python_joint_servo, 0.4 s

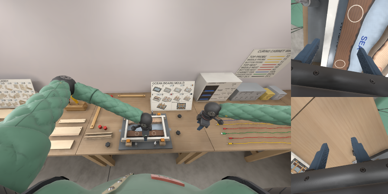R joints 89 76 -124 128 -114 62 -12, 501 -414 141, 0 0 -100, -93 36 0, 51. L joints 76 26 -118 124 59 -70 -162, 461 -3 85, 0 1 -100, 100 2 0, 86. Torso joints 931. Base. Head 0 46. Camera 144 -5 831, 69 0 -72, 0 -100 0
right.servo_j([1.547, 1.331, -2.170, 2.228, -1.997, 1.090, -0.201])
right.gripper.move(0.051)
left.servo_j([1.333, 0.458, -2.066, 2.159, 1.025, -1.224, -2.836])
left.gripper.move(0.086)
torso.move(0.931)
base.move(0.000, 0.000, 0.000)
head.move(-0.001, 0.799)

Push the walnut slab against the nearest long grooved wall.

left.servo_j([1.315, 0.452, -2.077, 2.137, 1.006, -1.211, -2.838])
head.move(0.000, 0.796)
